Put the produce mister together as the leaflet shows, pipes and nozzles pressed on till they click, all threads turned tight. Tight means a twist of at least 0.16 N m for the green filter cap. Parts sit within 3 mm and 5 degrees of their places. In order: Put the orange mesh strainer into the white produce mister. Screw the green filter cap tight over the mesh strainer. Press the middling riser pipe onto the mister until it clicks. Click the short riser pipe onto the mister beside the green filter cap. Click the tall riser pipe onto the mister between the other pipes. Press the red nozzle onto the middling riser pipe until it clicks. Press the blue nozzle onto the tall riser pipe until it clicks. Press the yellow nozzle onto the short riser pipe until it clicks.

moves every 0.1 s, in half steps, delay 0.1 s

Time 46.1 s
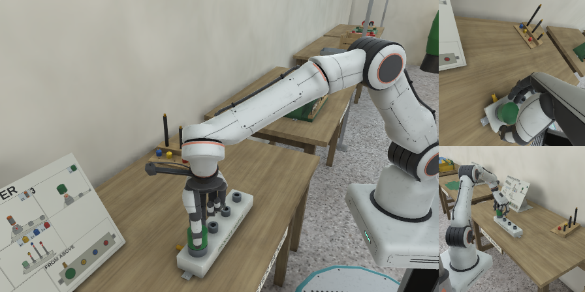C529 R487648404505595470485530594071t521520677i533612678m509613678r486558592l469556582e586541423

R495498496499394503500l500500502
R497498495499402503500l500499502
R497496495499412503500
R500496496499418503500
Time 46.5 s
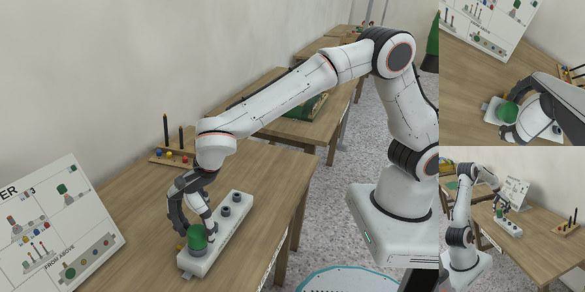C529 R487648404525595483422530555071t521520677i533612678m509613678r486557594l469556584e591536426

R500496496497424502500
R501498495497428502500
R501498497497430502500
R504498495498432501500
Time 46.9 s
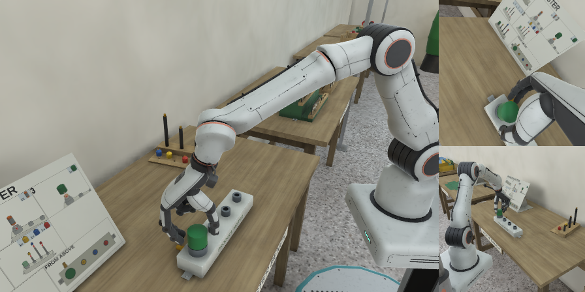C529 R487648403530595500405530502071t521520677i533612678m509613678r486557594l470555585e592536429

R502498496498432501500
R504498495497432499500
R504498495496430500500
R506498494497430499500t500504500i500497500m500497500
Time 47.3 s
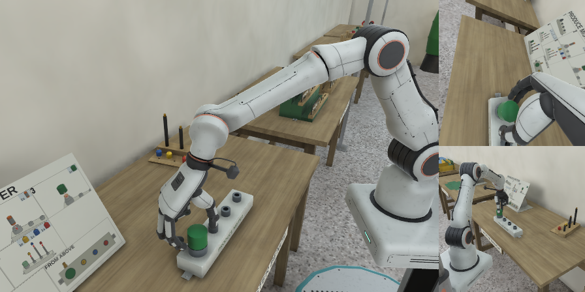C529 R487648403526595515416530455071t521520677i533612678m509613678r486557594l470555585e589537431

R505498497497428499500t500505500i500495500m500495500
R507498496497424499500t500505500
R508500498497424499500t500504500i500495500m500495500
R508498498497426499500t500504500i500495500m500495500
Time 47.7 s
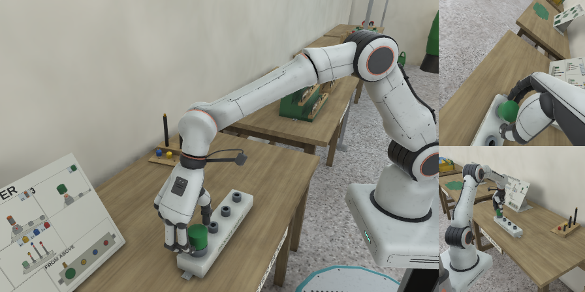C529 R487648403514595527452530418063t521524677i533608678m509608678r486557594l470555585e585540431

R507498500498438497500t500504500i500495500m500495500
R504500500498468497500t500504500i500495500m500495500
R503502501499490498500t500504500i500501500m500495500
Rt500501500i500499500m500500501
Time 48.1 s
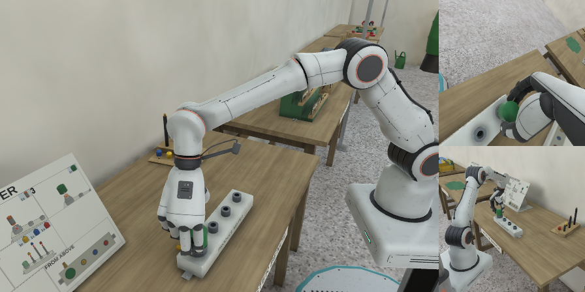C529 R487648402502595530491530405053t521528677i533603678m509602678r486557594l470555585e581544431

Rt501510498i500495499m500497499r500501498l501501498
Rt501519496i499490498m500492497r500500496l501501496
Rt502525494i499488497m500488496r500500496
R503500501500508500500i499488498r500500496l501501496
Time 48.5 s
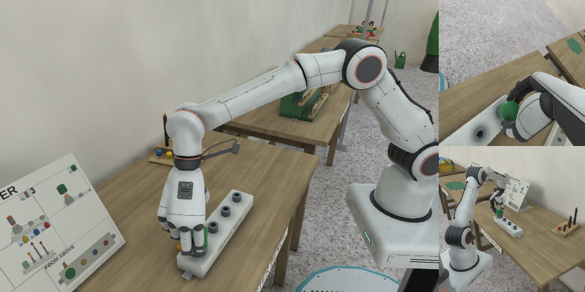C529 R487648402503596530491530405050t521531676i534602678m509601678r486557592l470556583e580544431

R499498503500532500500i499487498m499487497r500500496l501501496
R498498504502556499500t502524495r499500496
R498498504502570499500i498488498r499501496l500501497
R496500505503576501500m500488496r500501496l500500497
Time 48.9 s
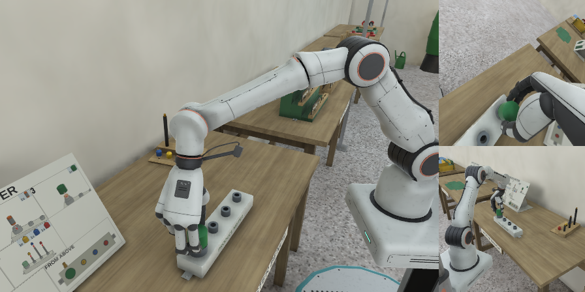C529 R487648402510596527470529409049t521531676i534601678m509601678r486557586l471557578e582543431

R497500506503576501500r500501496l500501497
R497500506503572501500
R498500508503570501500r499501497l500501498
R498500508503570501500
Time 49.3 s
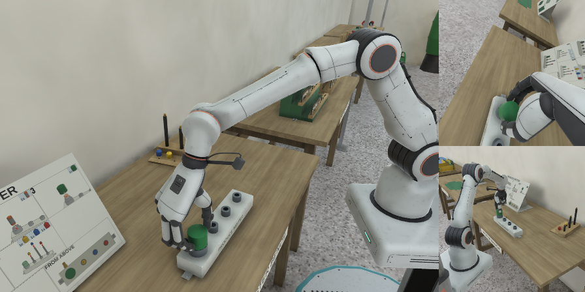C529 R487648403523596518427529439049t521531676i534601678m509600677r486558582l470558574e587538431

R500498507504568500500t502525494r500502498l500501498
R500498507503568498500
R501500509503570498500
R501500509503570498500r499502499
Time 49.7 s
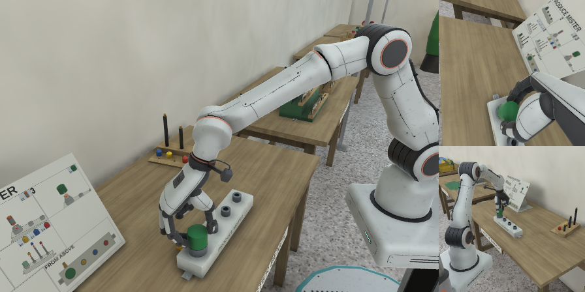C529 R487648403529596504406529484049t522530676i534601678m509600677r486559580l469559572e591536430

R502500508503572498500
R503500510503576498500
R503500510503582498500
R506500510502588496500
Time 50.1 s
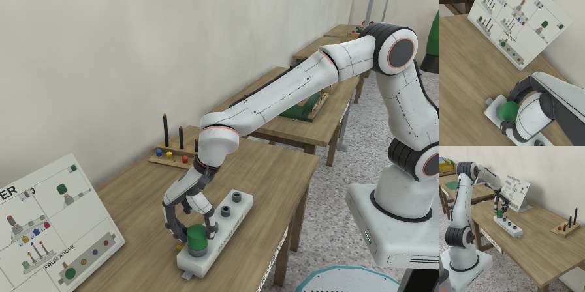C529 R487648403526596488411529535049t522530676i534600678m509600677r486561579l469559572e593535428

R506500510501596497500
R508500509500604496500
R510500508500606496500
R510500506500606496500
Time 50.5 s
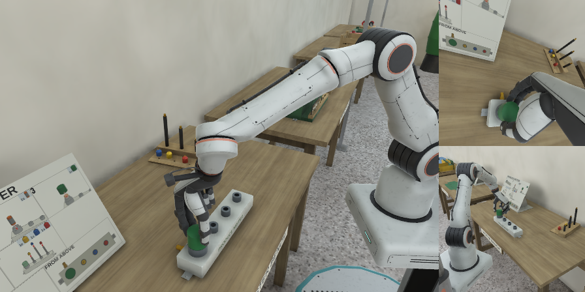C529 R487648404512596473456529585049t521529676i534599678m509599677r485561579l469559572e590538424

R512498505500606496500
R511498503500606496500
R510500501498608497500
R512498500496604498500
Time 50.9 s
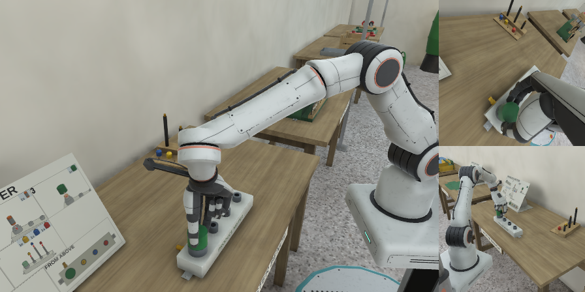C529 R487648404489596473530529591048t518529676i534599678m509599677r485561579l469559572e583545421

R511498498495586496500t509526495i499492498
R508498498495566496500t514526495m499490497
R504498502495538499500t518526495i498493498
Rt520526495i497492498
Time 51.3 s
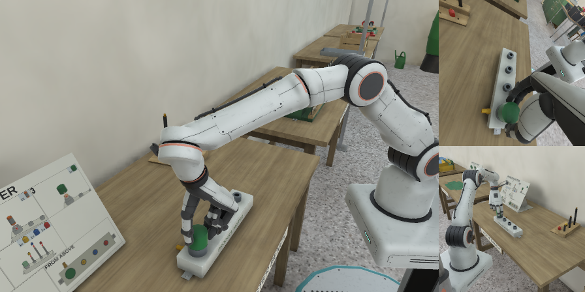C529 R488648403476596485578529556047t510530675i535598678m509599677r485561579l469559572e576551420

hold
R500498507497504499500t521526495i498491498
hold
hold
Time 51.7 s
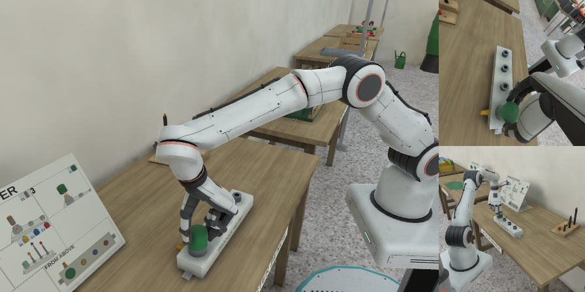C529 R488648403475596486581528551047t516529676i534599678m508598677r485561579l469559572e576552420

R501498506496522500500
R502498503497542502500
R503498501497550502500
R504498500497548502500t516528494
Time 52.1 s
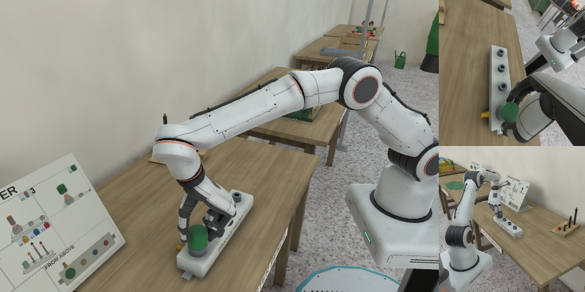C529 R488648403474596489587528540048t517529676i534598677m509599677r485561579l469559572e575553421

R504498502496532500500
hold
Rt508527493
hold
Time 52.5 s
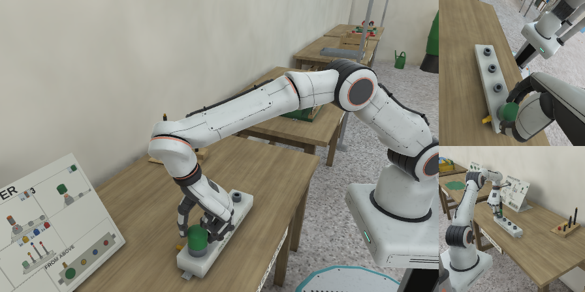C529 R488648404472596495594529521047t524530677i534597677m509600677r485561579l469559572e573554422

Rt505521496i498495499m499492498
R504496500497498502500t502507499i499498500m500497500
R504496500497492502500t500499500i500501500m500501500
Rt501499500
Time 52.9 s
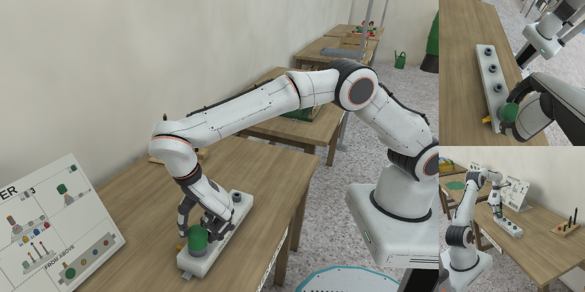C529 R488648404472596495593529522048t523529677i533597677m509600677r485561579l469559572e574554422

R502496499t500499500i500502500m500502500
R502496499498500501500t500499500i500503500m500503500
Rt499496499i500508500m500506500r500499502l500499502
R503496501t498491499i500513500m500510500
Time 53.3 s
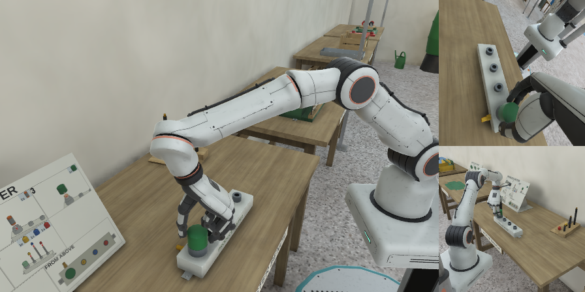C529 R488648404472596493592529525055t524526677i534600677m509603677r485561579l469559572e574553422

Rt498493500m500508501r500497509l501497507
Rt498497500r500498506l501498504
Rt499501500r500496506l501498507
R501488502t499509500i500495501m500495500r500499507l501499507
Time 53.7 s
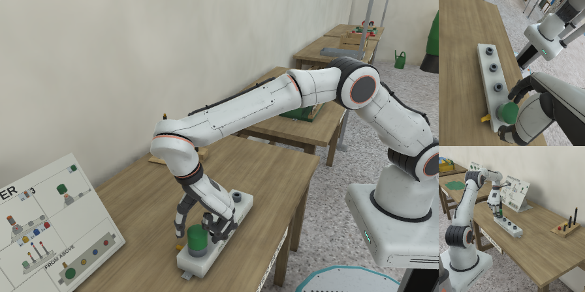C529 R488648403471596493592530525072t522519677i534612677m509612678r486558587l469556578e574553422

R501466502t499513500i500489501m500489500
R501442502t500512500i500488500m500488500
R503428501t500510500i500487500m500488500
R503422501t500509500i500489500m500489500
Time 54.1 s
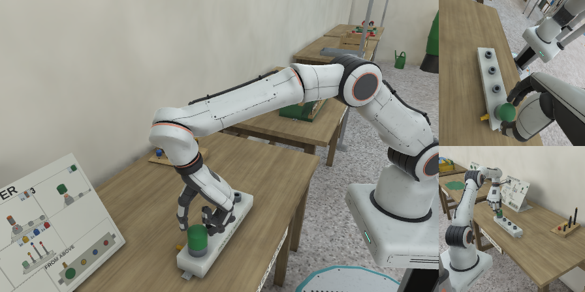C529 R488640404471595492592530525048t521532677i534601678m509601678r486557593l470555585e575551422

R501418502t500509500i500495500m500495500
R501420502t500503500i500496500m500496500
R501420502t500503500
R502422503t500504499i500496499m500496499l501500499
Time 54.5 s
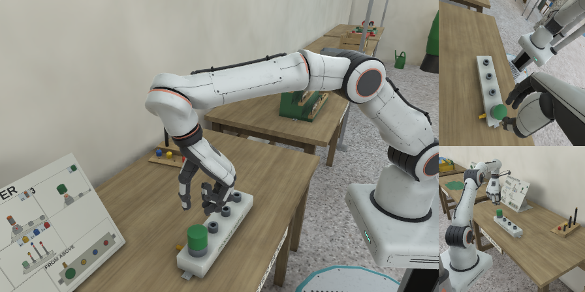C529 R488624403471595492592530524031t522540677i534593678m509593678r486557593l470555585e577549423

R501428509t500501500i500499500m500499500l501500500
R497448530500498500500
R488476567501492497500t500499500i500501500
R483498598501486495500m500501500
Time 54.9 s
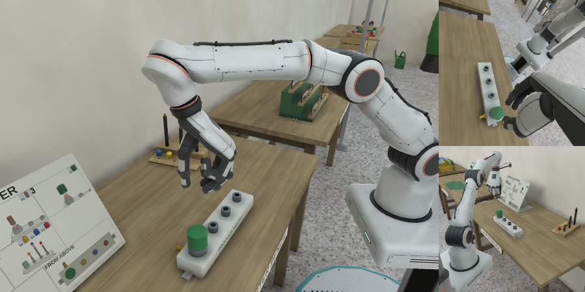C529 R488609408471595492592530526028t521542677i534591678m509590678r486557593l470555585e577550424

R481508611501482495500
R481510611504478495500
R483512610506474494500
R482512608505472493500
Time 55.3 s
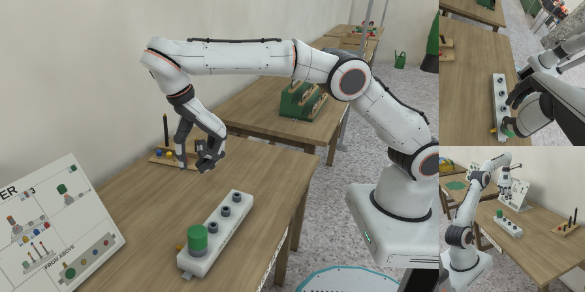C529 R484610430477597489588525540028t521542676i534591678m509591678r486557593l470555585e573551431

R479512612507470492500
R480514609508468493500
R479514607508466493500
R480512604509464495500
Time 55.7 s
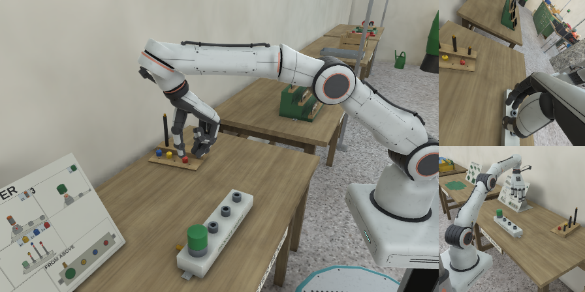C529 R480614454486598488578518560028t521542676i534591678m509591678r486557593l470555585e569556438

R479514607510464494500
R481514606511464496500
R479514607511462496500
R480512604512462497500
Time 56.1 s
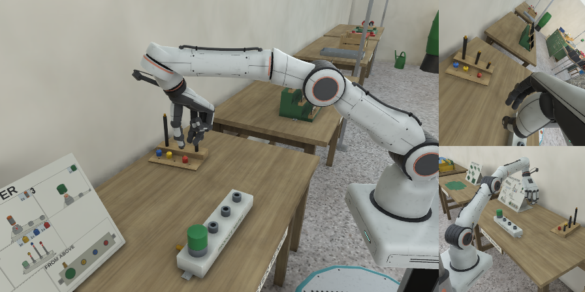C529 R476617474494599490562512578028t521542676i534591678m509591678r486557593l470555585e566560445

R478514605512464497500
R480514604512464497500
R480514604512464500500
R482514603511466503500
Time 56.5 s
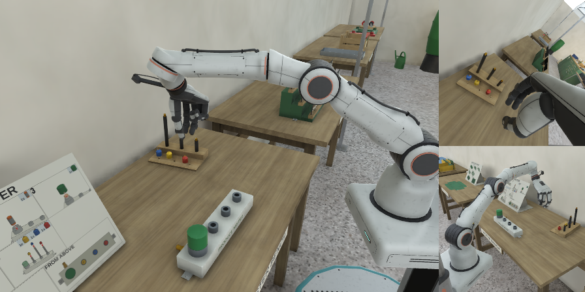C529 R472620500501600497535502594028t521542676i534591678m509591678r486557593l470555585e566561451

R480516604511468503500
R481516602511470503500
R482518603511472503500
R482518603509476504500
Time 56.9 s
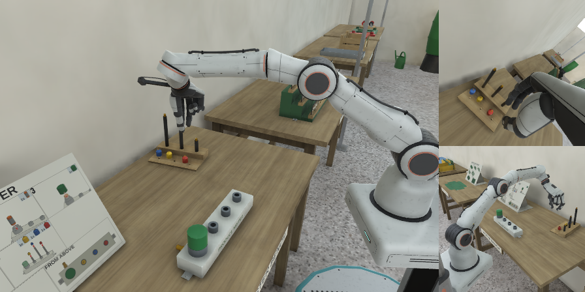C529 R468624523502600504512496599028t521542676i534591678m509591678r486557593l470555585e568561459

R482518601508480502500
R482518592506484503500
R484518576505490504500
R489518557
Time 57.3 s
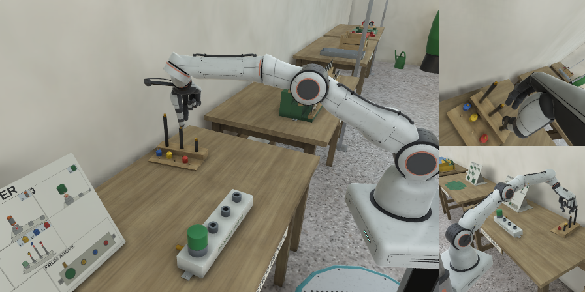C529 R464628543502600508498492600028t521542676i534591678m509591678r486557593l470555585e566568468

R491518533
R495516515
R498508504
hold
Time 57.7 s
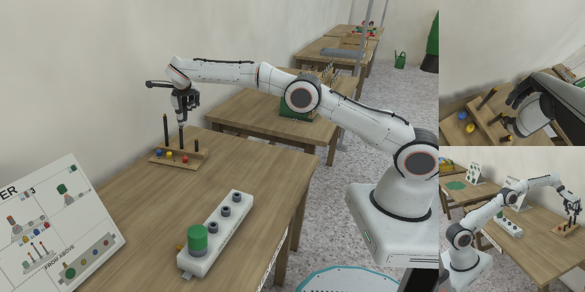C529 R463632550501600508498492600028t521542676i534591678m509591678r486557593l470555585e564576472

hold
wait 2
R503498498
R502498496
R502498496
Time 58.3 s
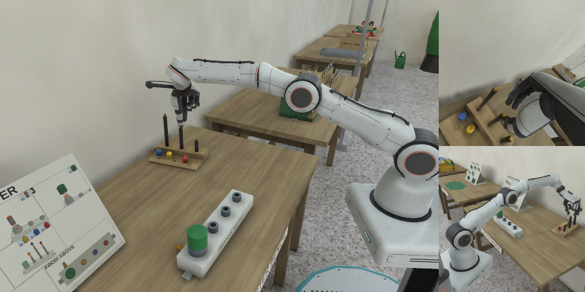C529 R463632550500600509498491600028t521542676i534591678m509591678r486557593l470555585e564576472

hold
hold
R500504496
R496514493
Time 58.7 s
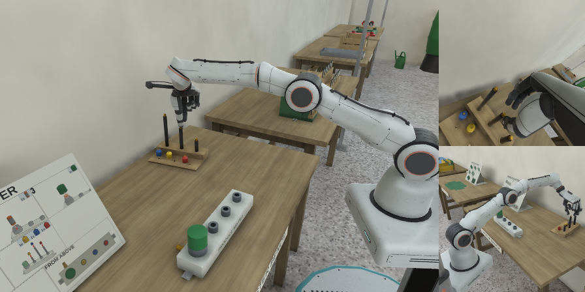C529 R463633550500600509498491600028t521542676i534591678m509591678r486557593l470555585e564575472

R497532495
R499546498
R502552499
R502552499
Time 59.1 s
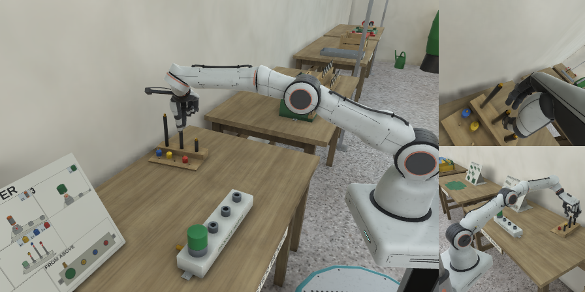C529 R462639549500600509498491600028t521542676i534591678m509591678r486557593l470555585e564577471

R502550499
R502548499
R502536499
R502524499t500502500i500498500m500497500
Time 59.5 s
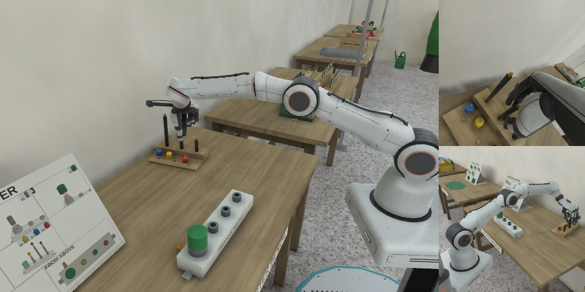C529 R462651549500600509498491600028t521542676i534591678m509591678r486557593l470555585e563579472

R502510499t500504500i500496500m500495500
R503504498i500496500m500495500
R502500499t500503500i500496500m500495500
R502498499t500503500i500496500m500495500
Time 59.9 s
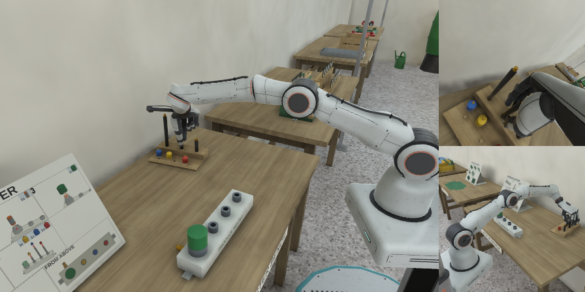C529 R462655549500600509498491600021t522545676i534587678m509587678r486557593l470555585e563580472

Rt500503500i500495500m500495500
Rt500503500i500495500m500495500
Rt500503500i500495500m500495500
Rt499503500i500495500m500495500
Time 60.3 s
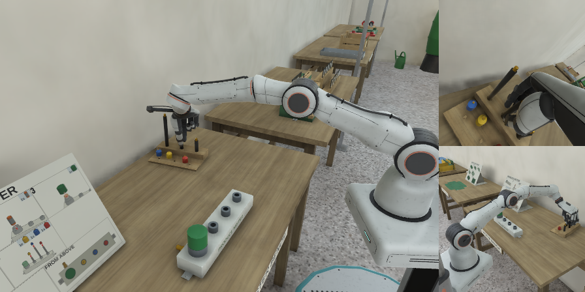C529 R462655549500600509498491600012t522548676i534582678m509581678r486557593l470555585e563580472

Rt499499500i500495500m500500499
Ri500495500m500501499
R502496499t500504499i499499499m500497499
R502480499t501511498i499498499m500494499r500501497l500500497
